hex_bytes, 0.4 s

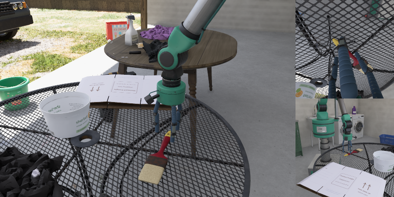R 79 530 767, 0 100 0, 95 0 -32, 78. Camera 577, 0 45 89, 100 0 0

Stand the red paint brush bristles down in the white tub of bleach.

80C7F990780781C800B35
